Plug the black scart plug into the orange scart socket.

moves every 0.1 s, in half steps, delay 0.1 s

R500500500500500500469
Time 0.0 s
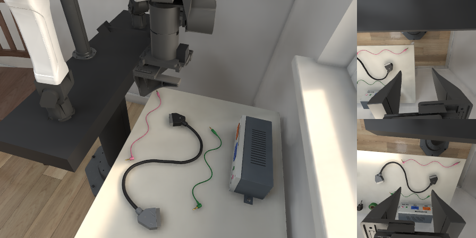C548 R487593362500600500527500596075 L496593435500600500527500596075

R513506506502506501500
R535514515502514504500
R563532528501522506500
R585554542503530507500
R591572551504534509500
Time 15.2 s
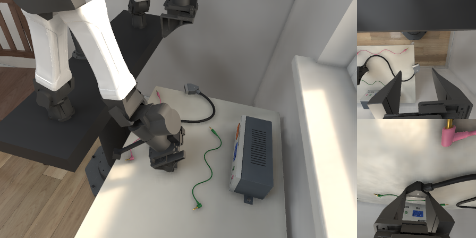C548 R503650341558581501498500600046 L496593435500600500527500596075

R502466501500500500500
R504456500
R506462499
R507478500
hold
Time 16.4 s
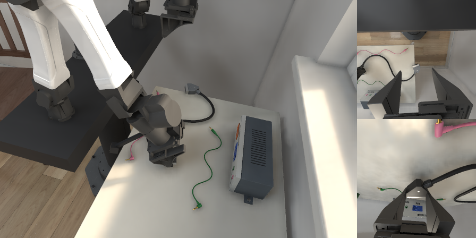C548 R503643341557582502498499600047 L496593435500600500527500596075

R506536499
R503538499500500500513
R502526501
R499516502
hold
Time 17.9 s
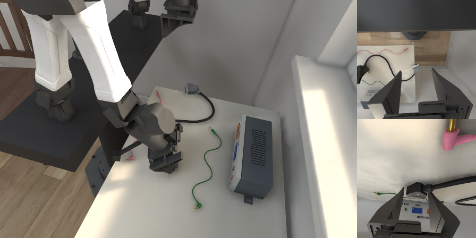C548 R504650341564577502497500600060 L496593435500600500527500596075

R490506501501500503460
R492506505502500504460
R492506505502500504490
R492506502502500504490
R492504502501500503490
R491500504
R490492501
R493482503
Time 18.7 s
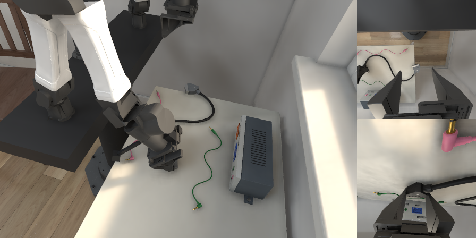C548 R503650341563577502497500600046 L496593435500600500527500596075

R497470501502500501500
R499460497
R504464498
hold
R505490496
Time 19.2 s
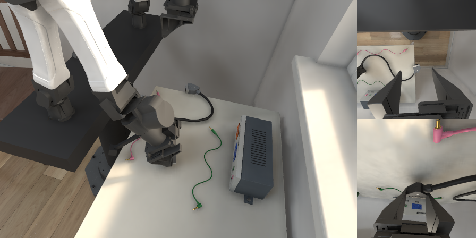C548 R502644341562578502497499600046 L496593435500600500527500596075

hold
R507490497
R507470504499500494500
R509444513499502490500
R510426540507512493500
R513426572519522500500
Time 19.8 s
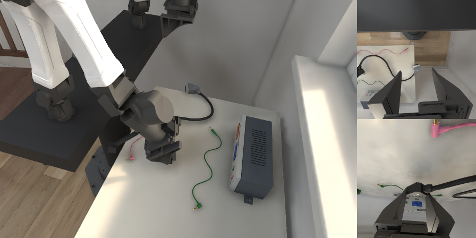C548 R502639342564577502498499600046 L496593435500600500527500596075

R531450598519528507500
R556476606512530510500
R579494602498528506500
R593504592486524500500
R597530575482518495500
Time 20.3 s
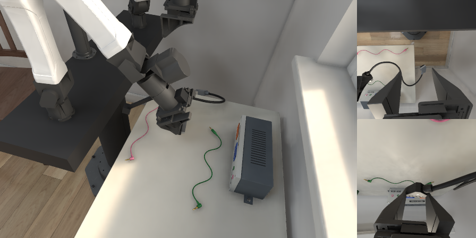C548 R511630363559581495519492598046 L496593435500600500527500596075

R593558559484512495500
R587566531490508496500
R589550502
R581528488
R565516487
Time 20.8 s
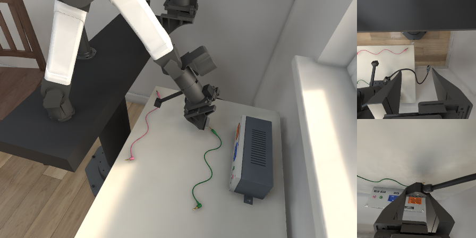C548 R531642374559579481528502596046 L496593435500600500527500596075

R538510489
hold
hold
hold
hold
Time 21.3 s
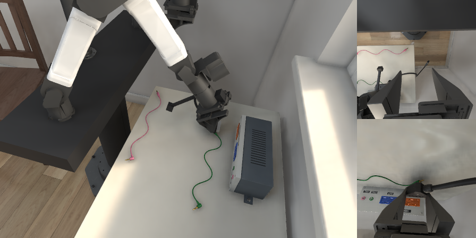C548 R539644373560578482527501596046 L496593435500600500527500596075

hold
hold
hold
hold
hold
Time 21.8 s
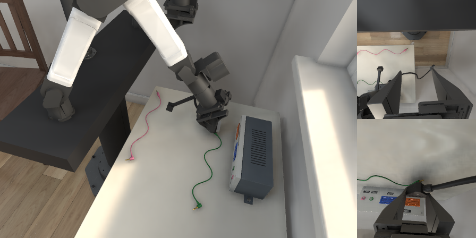C548 R539644373560578482527501596046 L496593435500600500527500596075

hold
hold
hold
hold
R517494480497502498500
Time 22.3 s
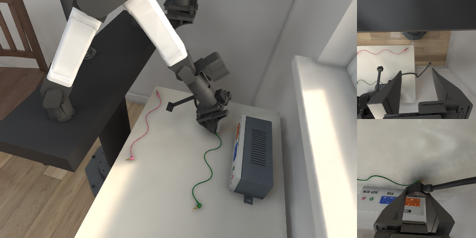C548 R539644373560578482527501596046 L496593435500600500527500596075

R529488473
R540482466498500496500
R544480464
R542482463496502495500
R538488467
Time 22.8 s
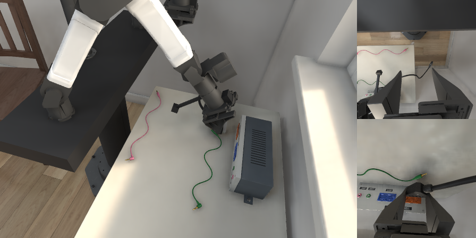C548 R544642371560578485525500597046 L496593435500600500527500596075

R530492472
R525494476
hold
R515492481
hold
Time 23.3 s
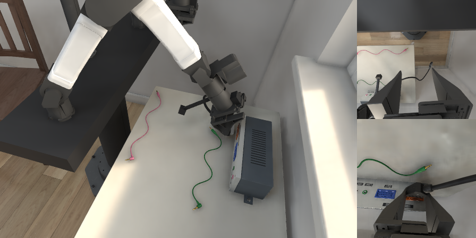C548 R549641369561578485525500597046 L496593435500600500527500596075

hold
hold
hold
hold
hold
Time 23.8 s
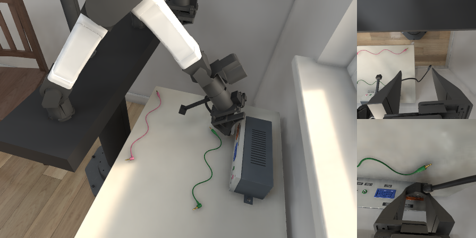C548 R549641369561578485525500597046 L496593435500600500527500596075

hold
hold
hold
hold
hold
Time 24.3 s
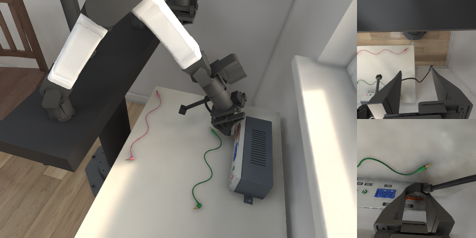C548 R549641369561578485525500597046 L496593435500600500527500596075

hold
R515494476
R519492470495506497500
R517492473
R511492479497506498500
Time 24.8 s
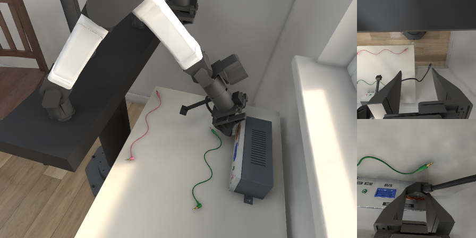C548 R551641368561578484525500597046 L496593435500600500527500596075

hold
hold
hold
hold
hold
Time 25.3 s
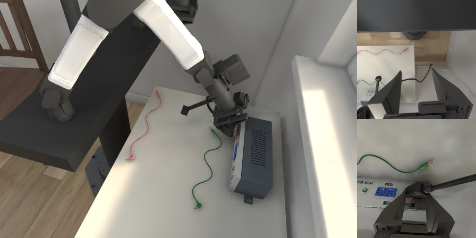C548 R551641367560578484526500597046 L496593435500600500527500596075

hold
hold
hold
hold
hold
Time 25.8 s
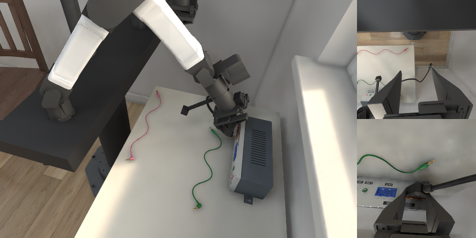C548 R551641367560578484526500597046 L496593435500600500527500596075

hold
hold
R513496480
R516496479
R517494477
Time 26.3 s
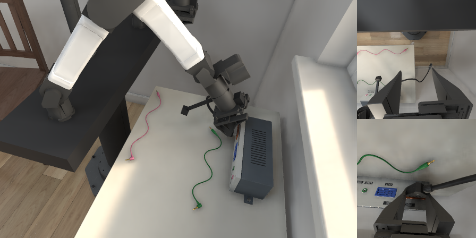C548 R551641367560578484526500597046 L496593435500600500527500596075

R516492479496506495500
R518488478495506492500
R524486477495506490500
R529486476496508488500
R532482475495508485500
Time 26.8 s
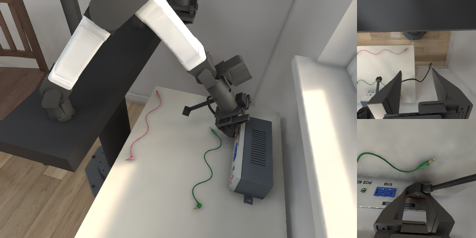C548 R552641367560578484526500597046 L496593435500600500527500596075

R534482476
R537480476
R537480476496508483500
hold
hold
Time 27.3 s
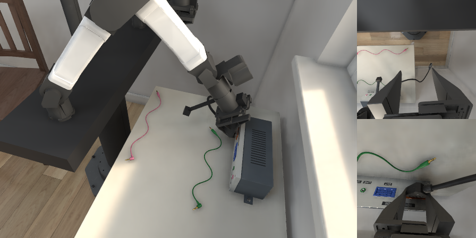C548 R553641367560578484526500597046 L496593435500600500527500596075

R554458470494508472500
R571438470493510462500
R587426482498506454500
R607410492502504444500
R635378477500508429500
R664340457496514412500
R688302446495518395500
R708262438493520380500
